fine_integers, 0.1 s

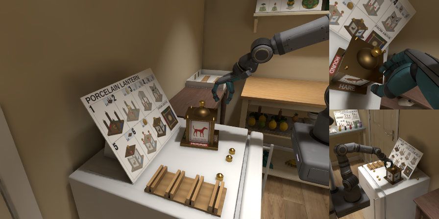R 450 81 179, 2 -1 -100, 96 -29 2, 29, tips 13 19 104, 17 60 105, 4 61 105. Base. Camera 344 825 459, 39 -83 -40, -91 -41 -3
44982,8062,17922,25073,18690,142,2906,1300,1876,10405,1739,6006,10507,353,6079,10504,0,0,0

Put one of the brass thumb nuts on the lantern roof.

42928,10272,15534,26836,16182,65,2958,1312,1829,10412,1785,6034,10512,347,6070,10475,3,-19,0
